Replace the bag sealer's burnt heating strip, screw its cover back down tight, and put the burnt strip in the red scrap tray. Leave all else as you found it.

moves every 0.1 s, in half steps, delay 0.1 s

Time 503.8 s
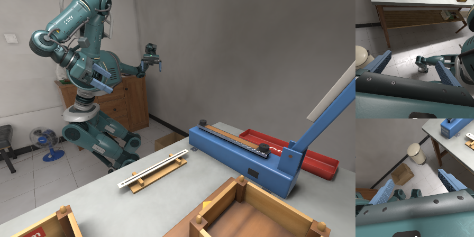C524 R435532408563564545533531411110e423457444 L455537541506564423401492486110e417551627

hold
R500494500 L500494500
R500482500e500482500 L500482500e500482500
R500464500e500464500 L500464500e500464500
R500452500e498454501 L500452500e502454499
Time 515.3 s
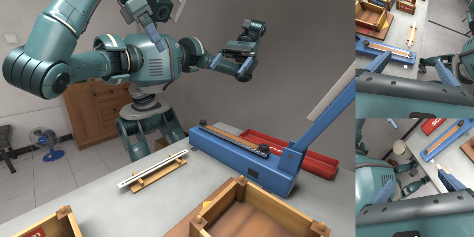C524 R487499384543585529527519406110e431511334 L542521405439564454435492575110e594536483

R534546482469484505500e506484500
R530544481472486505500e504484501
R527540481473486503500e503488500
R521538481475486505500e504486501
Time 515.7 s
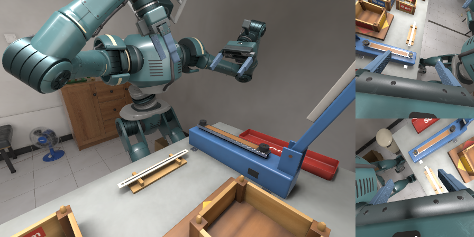C524 R495509380537592513536499407110e432507334 L542521405439564454435492575110e594536483

R517536480476486506500e504488501
R514532483479488506500e504488501
R512530484482490506500e504492501
R510526485485490505500e504494501
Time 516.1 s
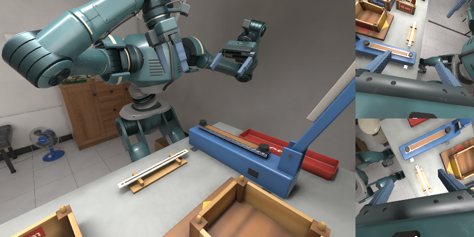C524 R499518375532595499546484413110e433504334 L542521405439564454435492575110e594536483

R506522487486490504500e502496501
R505518488489492504500e503494503
R505514491492494503500e500494500
R504512493492496503500
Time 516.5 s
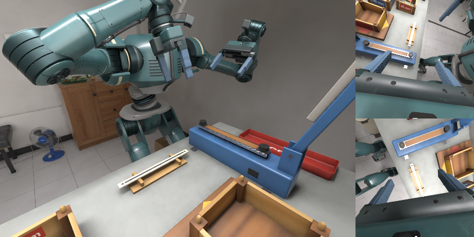C524 R500522373529595493552478417110e434504334 L542521405439564454435492575110e594536483

R501510496493496502500
hold
R501502498
hold
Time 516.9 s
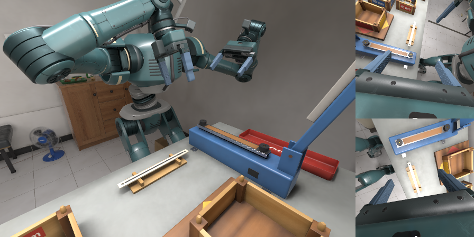C524 R501524372528595489554475420110e434503334 L542521405439564454435492575110e594536483

R500500500
hold
hold
hold
R536516489505512504483e519484503 L490516494506504487485
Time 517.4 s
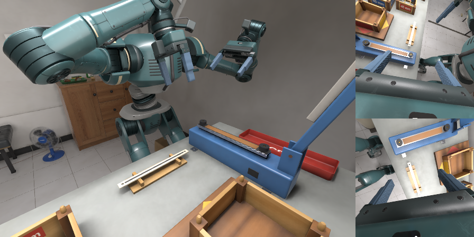C524 R501524372528595489554475420110e434504334 L542521405439564454435492575110e594536483

R572532478509522508466e549486505 L478534486511506472471
R591542471511528512500e570502505 L473542482513508466500
R593542472511528512462e577508509 L475540483515510468470
R592540474509528511500e575512512 L476538485515510471500
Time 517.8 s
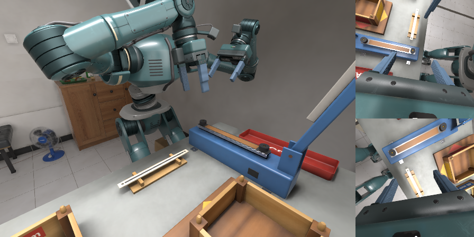C524 R515531367520598492542484411084e443502335 L538528402450578462438498578083e594533475

R589540474508528509463 L473538485515510471473
R589542474508528509500 L473540485515510468500
R590540472508528509477 L476538485515510468478e487464441
R592540474506528511500 L476536485516510469500e487452444
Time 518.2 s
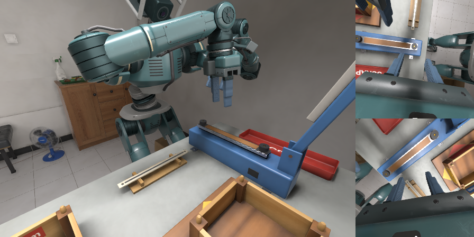C524 R534539361511599496524493403048e459505339 L532536399467591475444502583047e592528462

R592540474505528510500 L478536486516510472500e485446447
R589540474505528510500 L476536485518510473500e481446446
R585536473505528510500 L476534485518512473500e472448441
R554524483502518507500 L478534486518512473500e469452441
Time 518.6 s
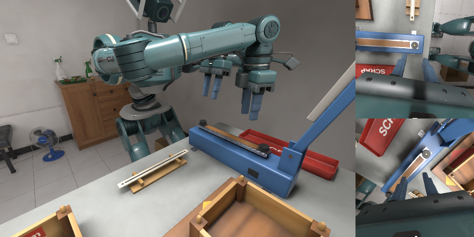C524 R553547355502600500505500400038e477506347 L527544396485598489451502587039e589517450

R524510494 L478532486517510475500e462456443
L484520491510506482500e473468464
hold
hold
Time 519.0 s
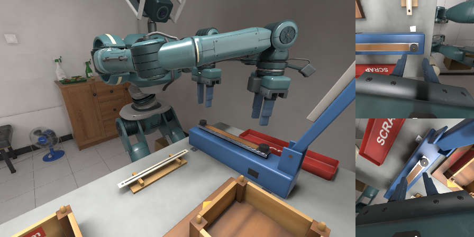C524 R557549353500600500499500400038e485506353 L523549393500600500457501590039e582509439

hold
R506524478500502500500 L497546495502504501500
R513550458498504499500 L495588490502506501500
R515568458 L497594492
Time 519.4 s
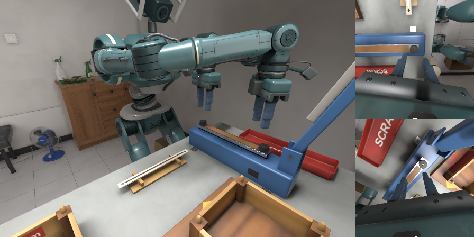C524 R558553350500600500498500400038e485507353 L523556393500600500458500591039e582510439

R512568471501502498500 L498568496500502500500
R506558484 L497538500
R502542494
R500520500 L500500500
